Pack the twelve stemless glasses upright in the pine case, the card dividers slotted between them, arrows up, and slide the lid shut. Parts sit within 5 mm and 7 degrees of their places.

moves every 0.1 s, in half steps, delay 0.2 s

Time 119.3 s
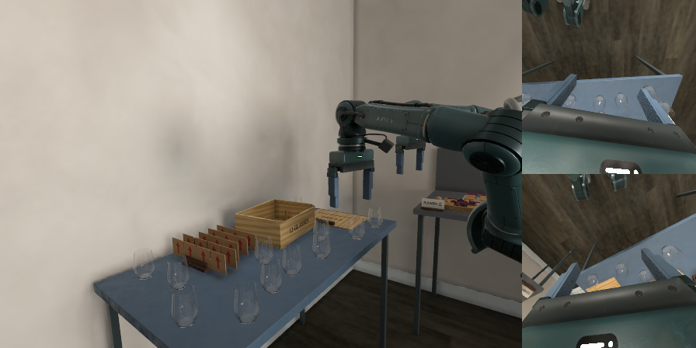C509 R634542507501600500416501446110e707501503 L556546426500600500415500447110e596507364

hold
R500496500 L500496500
R500486500e500486500 L500486500e500486500
R500472500e500470500 L500472500e500470500
R500460500e500460500 L500460500e500460500
R500450500e499458498 L500452500e501456502
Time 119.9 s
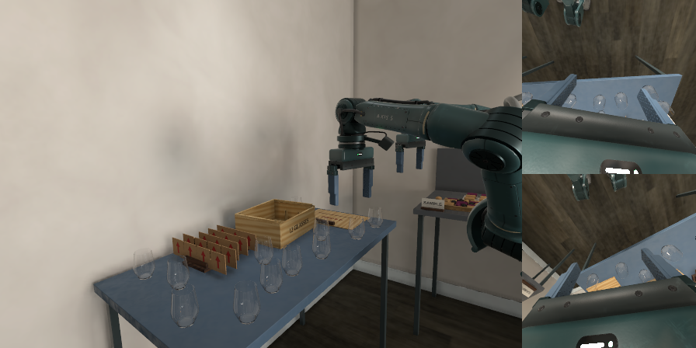C509 R633539507501600500416501446110e707500503 L555544426500600500415500447110e596506364

R500448500e498458497 L500448500e501456502
R500454500e499460498 L500454500e501458502
R500462500e500460500 L500462500e500460500
R500464500e501460502 L500462500e499460498
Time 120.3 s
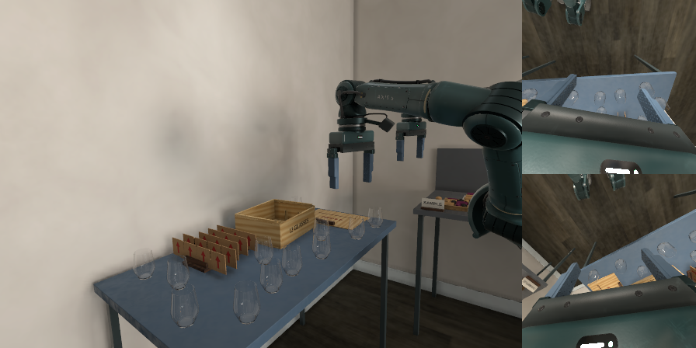C509 R634529507501600500416501446110e706491502 L556534426500600500415500447110e596497365

R500462500e501458502 L500460500e499460498
R500456500e500458500 L500456500e500458500
R500458500e500458500 L500460500e500458500
R500460500e500458500 L500460500e500458500
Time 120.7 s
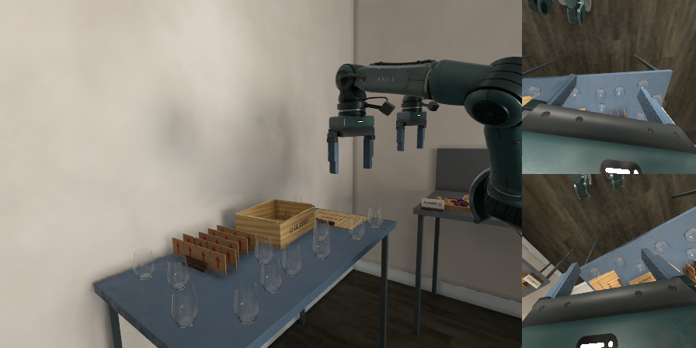C509 R634520507501600500416501446110e706482502 L556525426500600500416500447110e596488365

R500460500e500458500 L500460500e500458500
R500460500e500458500 L500460500e500460500
R500462500e501460502 L500464500e499460498
R500472500e502462503 L500474500e498464497
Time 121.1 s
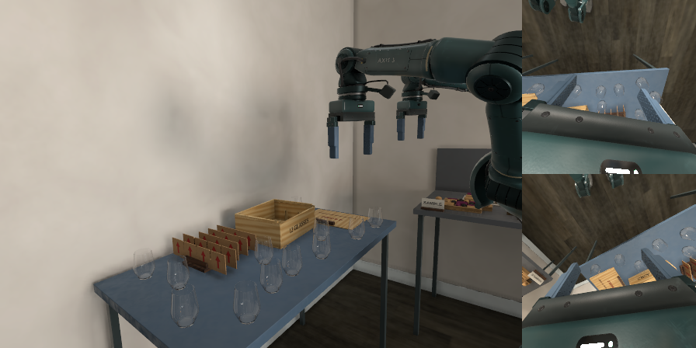C509 R634512507501600500416501446110e706473502 L556517426500600500415500447110e596479365

R500486500e502476503 L500486500e498480497
Le499494498
hold
hold
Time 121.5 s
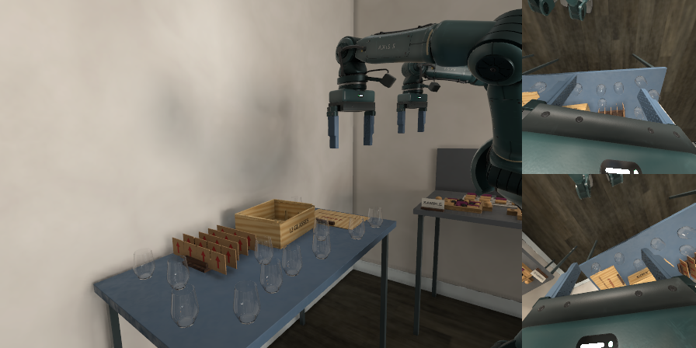C509 R634507507501600500416501446110e707465503 L556511426500600500416500446110e596472364

hold
B501500500
B506500503
B515500506
B525501510
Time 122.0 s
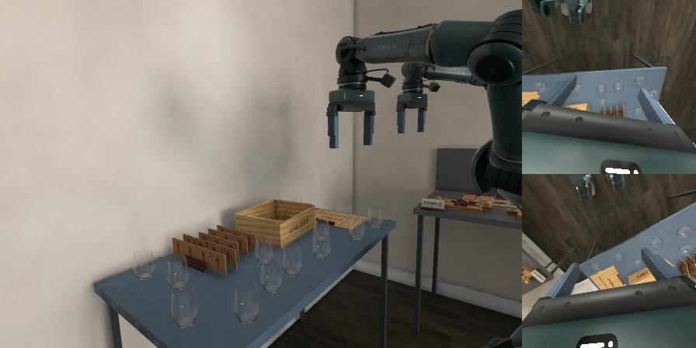C509 R633506507501600500416501446110e707465503 L556511426500600500416500447110e596472364

B535502514
B543502518
B550502521
B556502523
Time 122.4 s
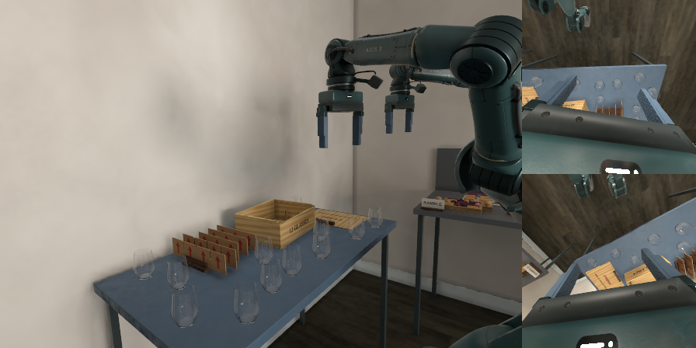C509 R624506515501600500418501443110e699465511 L549511431500600500417500444110e592472369

B561503525
B565503527
B568504528
B570504529
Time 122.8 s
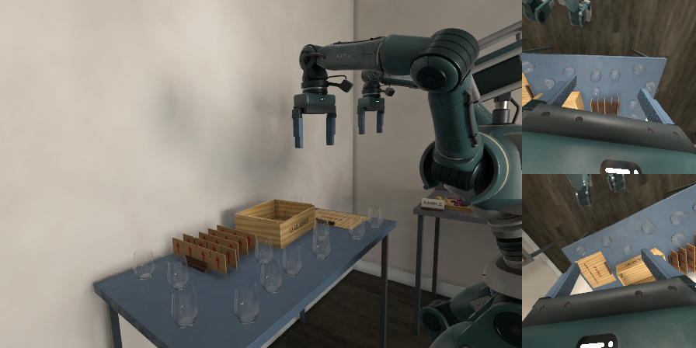C509 R603506530501600500422501437110e679465531 L534511441500600500422500438110e582472382

B569504529
B567503528
B565503527
B561503525
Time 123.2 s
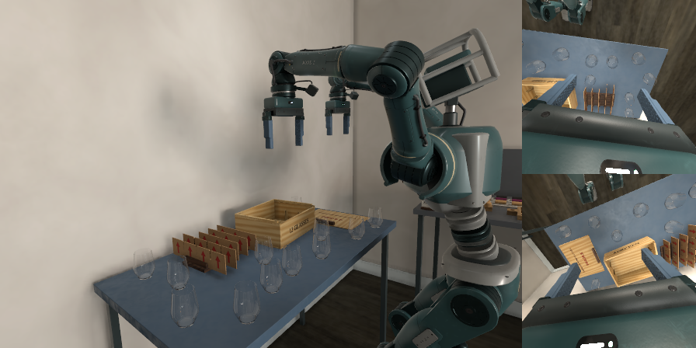C509 R579507545501600500427501432110e652465553 L517511450500600500427500432110e568472397

B556503523
B550502521
B542502518
B533501514
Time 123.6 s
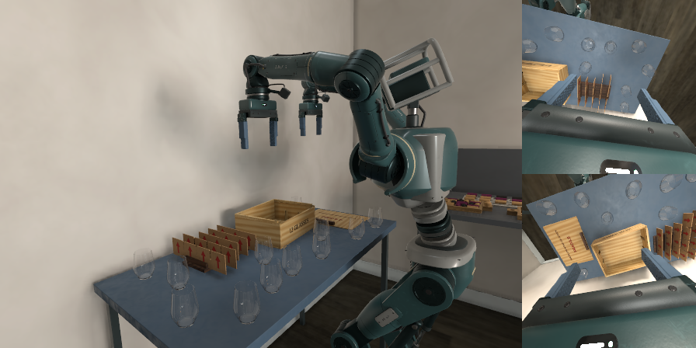C509 R551506558501600500433501426110e626465571 L498511459500600500433500426110e554472409

B524501510
B515500506
hold
hold
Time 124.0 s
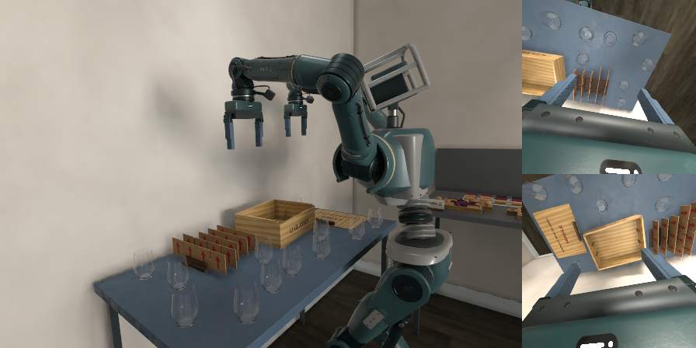C509 R538507564501600500436501423110e610465581 L489511463500600500436500423110e546472415

hold
hold
hold
hold
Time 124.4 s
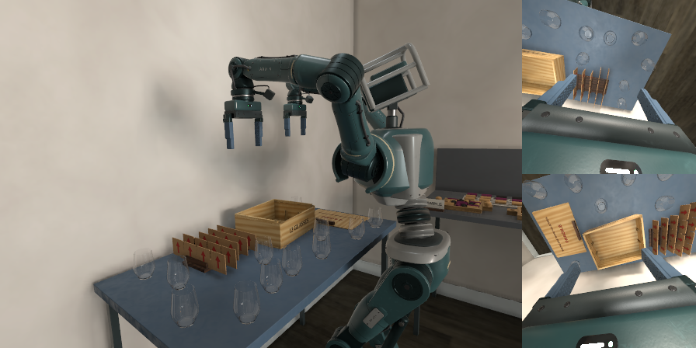C509 R538506564501600500436501423110e609465582 L489511462500600500436500423110e546472416

L498500497
L493504488503496500500
L485510476507492500500
L475514463513490500500
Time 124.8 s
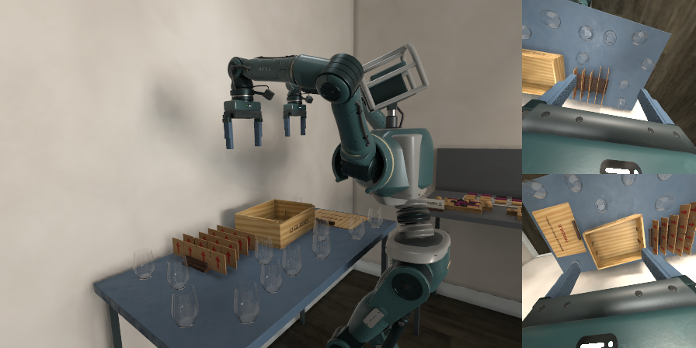C509 R538506564501600500436501423110e609465582 L488511462500600500436500423110e545472416

L467522452516486501500e490544463
L462534446517484500500e486556458
L457548442518482497500e482566459
L453562443519482496500e477576462
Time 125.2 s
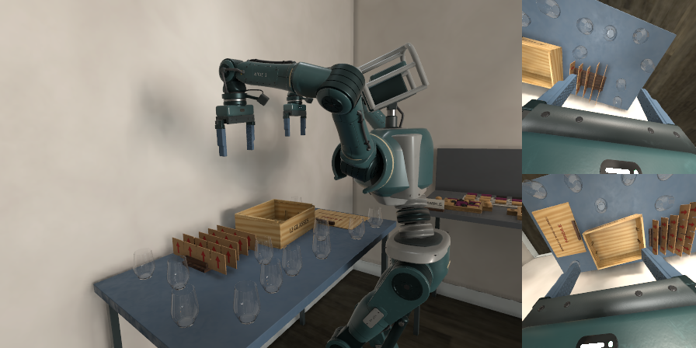C509 R538506564501600500436501423110e609465582 L482515454500600510443508418110e544478410

L452578449518482494500e471584467
L450592460517484492500e464590475
L449606478514486489500e458594487
L447614499513490488500e447596502
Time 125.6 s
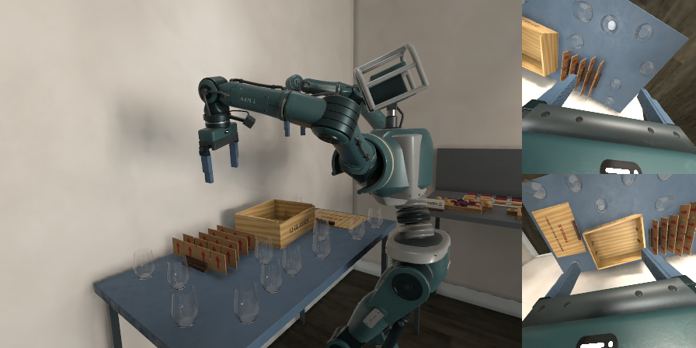C509 R538506564501600500436501423110e609465582 L472530442501597524455522413110e540495402

L448616521509496488500e440594517
L451612544504502489500e438586531
L455604563500504490500
Re500500500 L456594582496508491500e431566561
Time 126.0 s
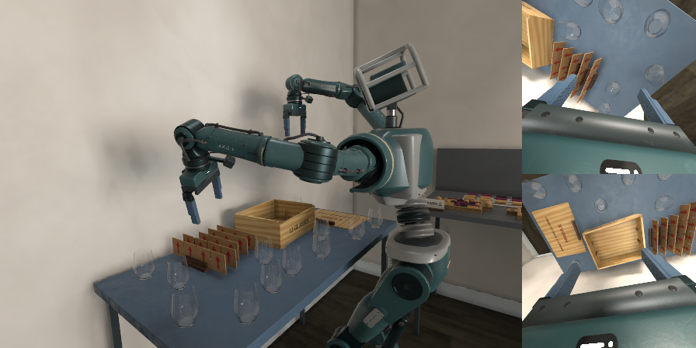C509 R538506564501600500436501423110e609465582 L461554443508594533462534414110e529515401

L459578593492512496500e432548570
L460556600488516501500e438528578
L466540598485516504500e444516582
L466522595483516508500e450506584
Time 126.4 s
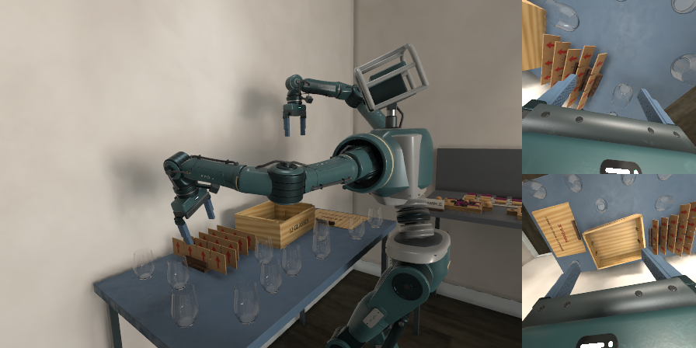C509 R538506564501600500436501423110e609465582 L452573462516594529458533415110e514529414

L467508589481516512500e459498583
L470496580481514514500e469484573
L474486569484512515500e473482567
L476480558486510515500e479480558
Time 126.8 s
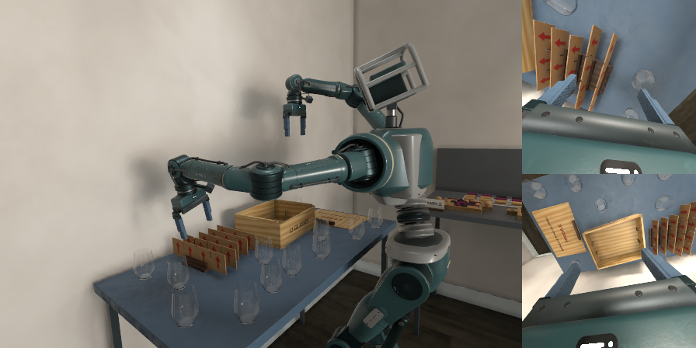C509 R538506564501600500436501423110e609465582 L445578482513598514446519418110e503531433

Re500500500 L479480545488508514500e487478547
L483480535490506513500e492482536
L489484523492504509500e495486526
L494492512
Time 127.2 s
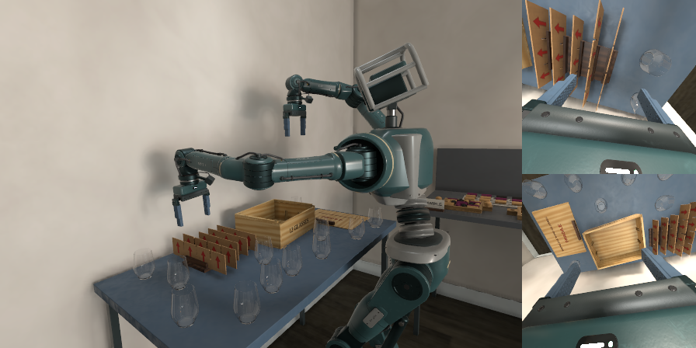C509 R538506564501600500436501423110e609465582 L440574493504600504439506421110e498527446

L498498504498502501500
hold
L500500500
hold
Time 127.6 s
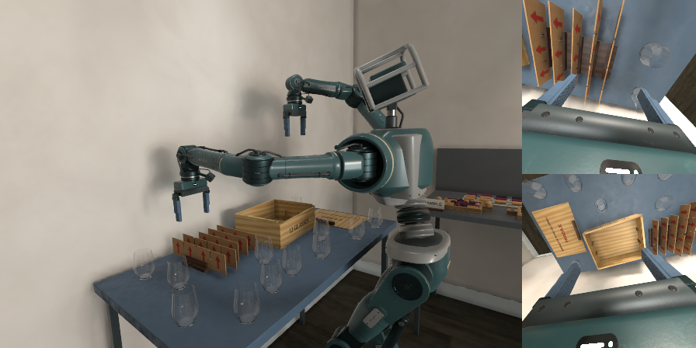C509 R538506564501600500436501423110e609465582 L439572496500600500437500422110e497525450

L500504500500500500460
L500520500500500500460
L500540500500500500460
L500562500500500500460
L500572500501500502460
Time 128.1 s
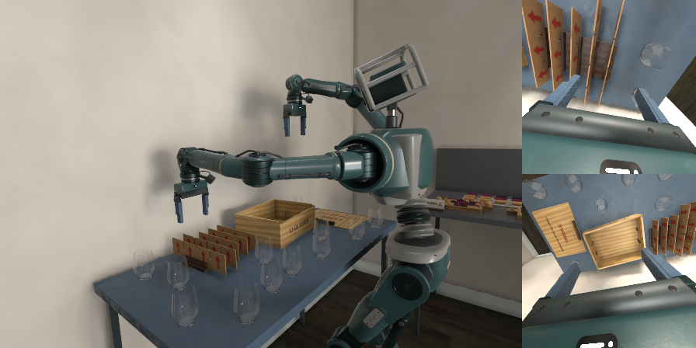C509 R538506564501600500436501423110e609465582 L439575496500600500437500422095e497526450

L499566498501500502460
L499550498502498499460
L500532500502498499460
L501516502500500500468
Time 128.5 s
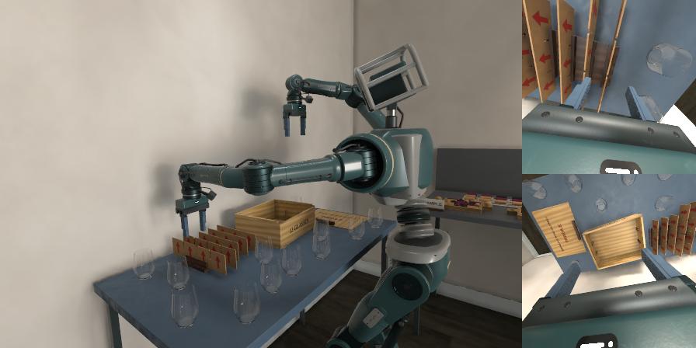C509 R538506564501600500436501423110e609465582 L439589496500600500437500422059e498531449

L500506500
L500502500
hold
hold
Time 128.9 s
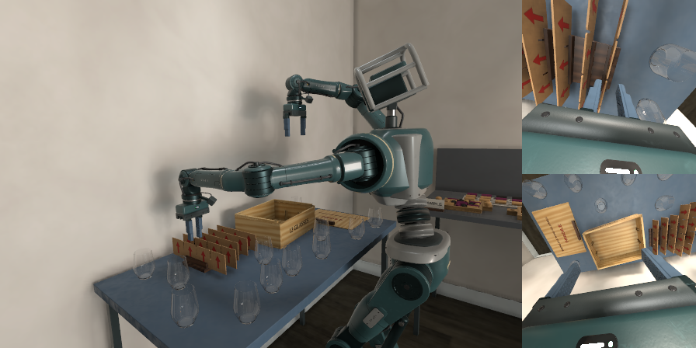C509 R538506564501600500436501423110e609465582 L439592496500600500438500422028e498533449

hold
R507508502500510500466 L501514504
R513516508500518500500 L500530510500502500500
R517522512500526500500 L500546507
R521526515500530500500 L500550503
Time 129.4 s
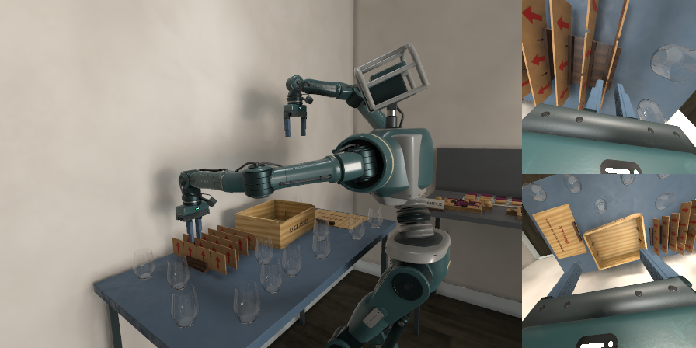C509 R539508564501600500433501426100e610465582 L439594496500600500437500422023e498533449

R524530515500534500500 L500544500e502508503
R525532514500536500500 L500532500500500500478e502504503
R526532515500536500500 L498514501
R525532517500538500500e530490507 L500506500
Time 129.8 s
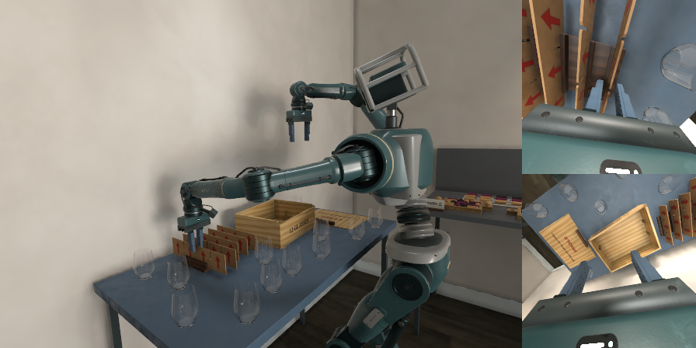C509 R543514568501600500417501444076e615464586 L439604497500600500437500422022e498537452

R525532517500538500500e527494510
R525532517500536500500e523504525
R526534518500536500500
R526534518499538498500e522508523 L500496500
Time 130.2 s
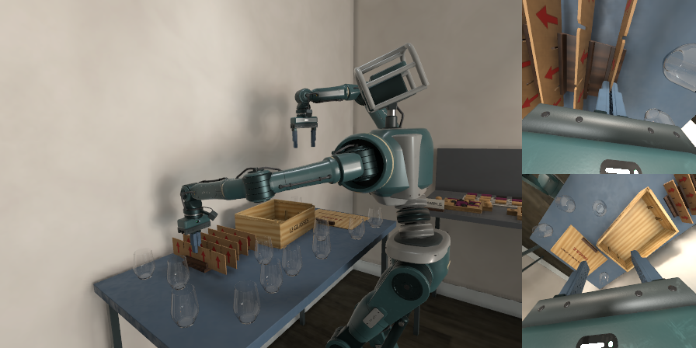C509 R549520571501600501405501469076e621462588 L439605497500600500437500422003e498537452

R526530515500538500500e522510526 L500480500
R526532515500538500500e522508523 L501458502
R526532515500538500500e522512526 L505432506500502500500
R525532517500538500500e521512525 L511414512500506500500
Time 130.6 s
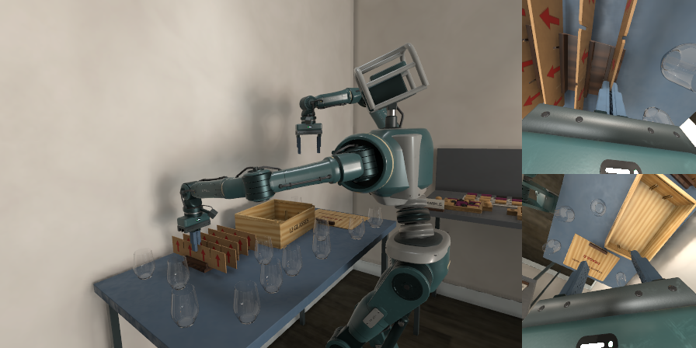C509 R555528575501600500400501497076e626464594 L439602497500600500437500422002e498537452

R525532517500536500500e521510522 L521410525500514500500
R528532517500538500500e521514525 L533416541500522500500
R526534518500538500500e521512522 L545434557500528500500
R525534517500538500500e519514523 L553454568502534499500
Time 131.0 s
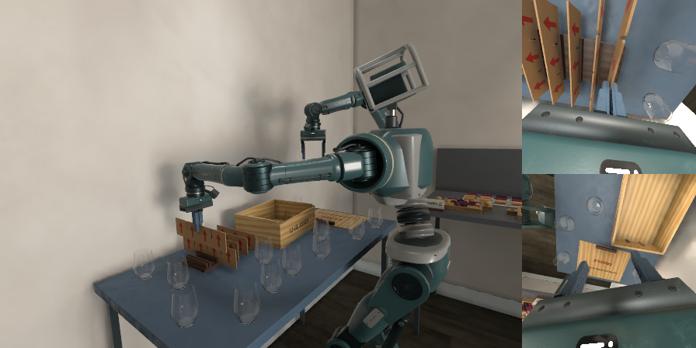C509 R560535578501600500403501525076e630466599 L442584501500600500431500427002e497530450

R525532517500536500500e521518525 L557474570502536499500
R526532515500538500500e521516522 L557484570502536499500
R525532517500538500500e519518523 L557492570500536500500
R525532517500538500500e521520525 L557494570500536500500
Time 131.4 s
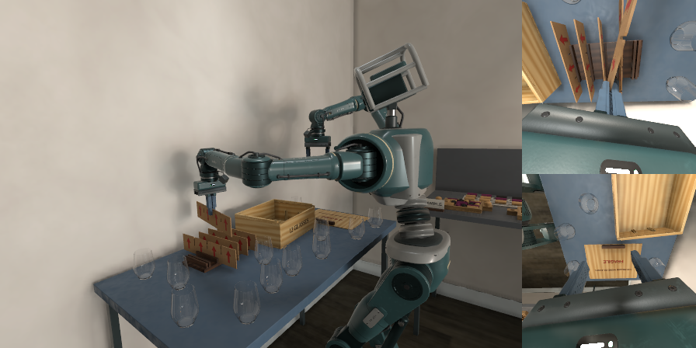C509 R566542582501600500414500551076e635470604 L453576515500600501415501447002e497527453

R526534518500538500500e520526527 L557496570502536499500
R528534517500538500500e521524525 L556496573502536499500
R526532515500538500500e522520519 L556496573503536500500
R525532517500538500500e521526522 L557496570501536502500
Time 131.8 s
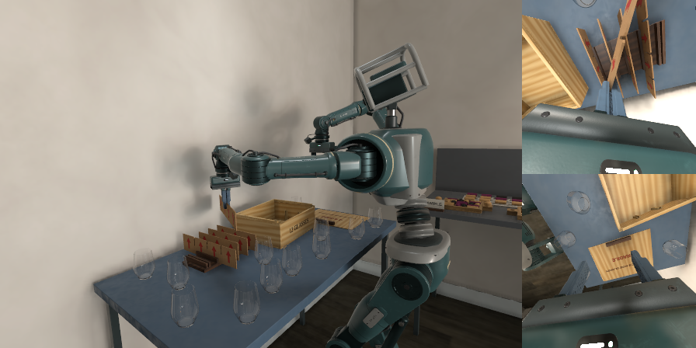C509 R571548585500600500430500571076e639474609 L464574528501600501405501468002e496526460

R525532517500536500500e521530525 L556496568500536500500
R528532517500536500500e523536528 L557496570502536499500
R528534517500538500500e523544531 L557496570502534499500
R525534517500538500500e523538525 L557494570503534500500
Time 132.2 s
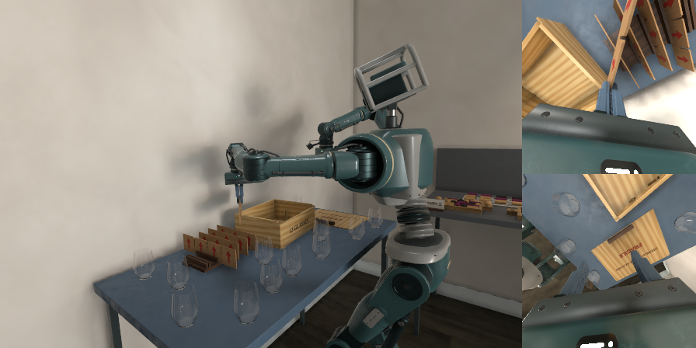C509 R577556589500600500455500589076e644480614 L478573546501600502400501499002e496526471

R525532517500538500500e523530518 L555494571501536502500
R525532517500538500500e526534518 L555496571500536500500
R528534517500538500500e529540519 L557496570502536499500
R528532517500536500500e529544519 L557498570503536500500
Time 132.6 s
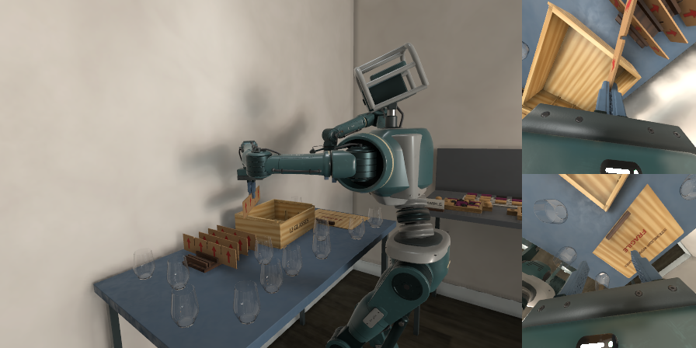C509 R582563592500600500479500598076e649488619 L489572559501600503402501522002e498525483

R525532517500538500500e526542515 L556500568501534502500
R525532517500538500500e528544514 L553506565500532500500
R524530515500534500500e527536510 L541514552502526499500
R520524513500528500500e524524505 L528520534503518500500
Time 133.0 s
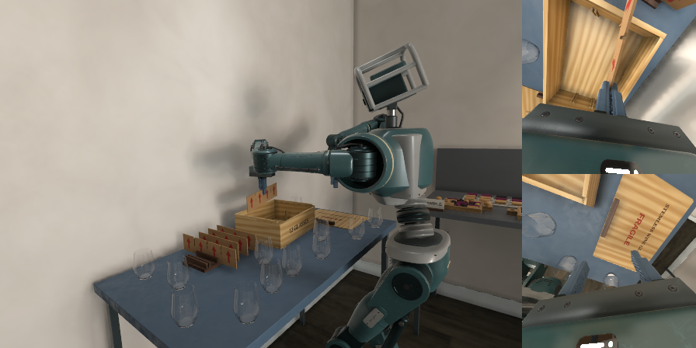C509 R588571596500600500511500599076e655497623 L503572576502600503413501549002e504525498

R517520510500524500500e520524503 L514518515501510502500
R513518508500520500500e516528505 L504514505
R506510505e508520504
R502504503
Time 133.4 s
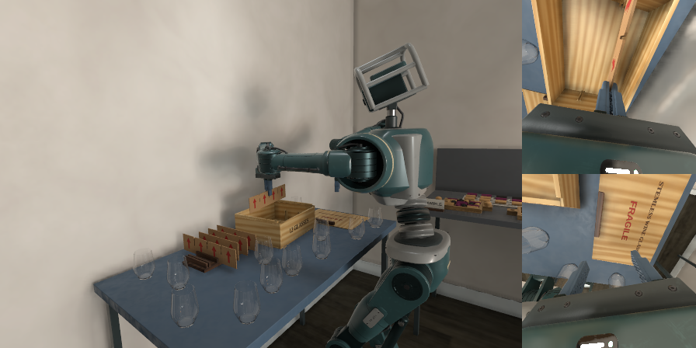C509 R592575598500600500529500596076e660504625 L508575582502600503419500559002e508526506

hold
L500500500
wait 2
L502504499
L500510497
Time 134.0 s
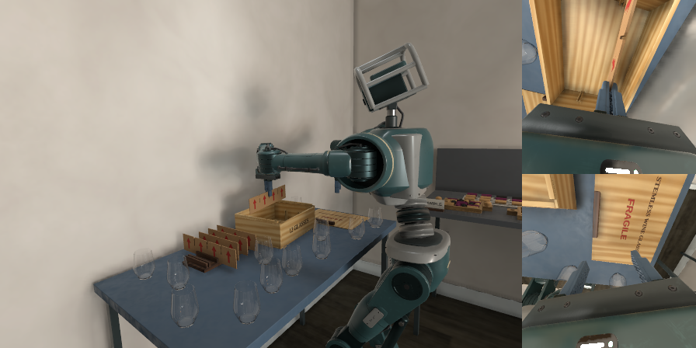C509 R593577599500600500534500594076e662506626 L508576583502600503419500559002e508526506

L500512497
L499512498
L499510498
L498510497
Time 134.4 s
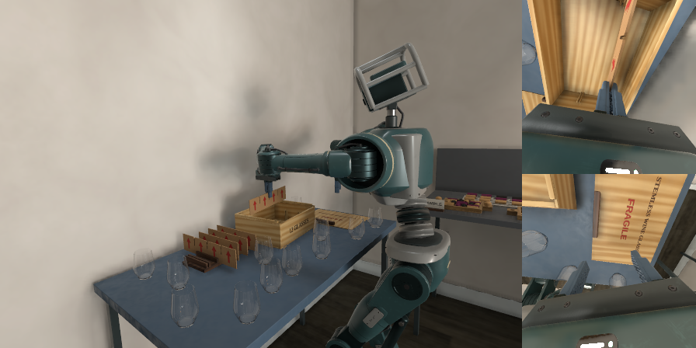C509 R593577599500600500534500594076e662506626 L508578582502600503420500559002e508527505

L498514497
L498518497497500500500
L499522498496500501500
L500522500497500502500
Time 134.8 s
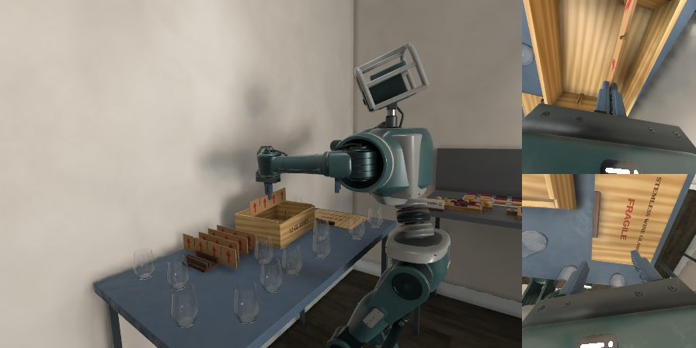C509 R593577599500600500534500594076e662506626 L508580582502600503420500559002e508529505

L500516500
hold
hold
hold
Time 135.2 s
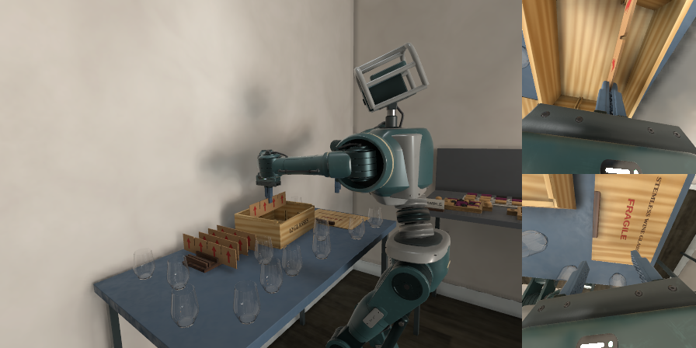C509 R593577599500600500534500594076e662506626 L508584582501600501420500559002e508530506

L501518502498500501500
L501534502
L501534502498500501500
L500526500
